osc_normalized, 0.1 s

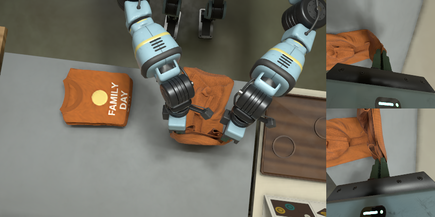R 751 -33 998, 41 12 -90, 91 0 42, 4. L 758 113 1001, 42 -13 -90, 85 -28 44, 4. Base. Camera 808 -81 2002, -11 -1 -99, -12 99 0

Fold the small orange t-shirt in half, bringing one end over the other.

[-0.023, 0.001, -0.004, 0.001, -0.006, 0.000, 0.90, -0.026, 0.003, -0.003, 0.001, -0.007, 0.007, 0.90, 0.000, 0.000, 0.000]
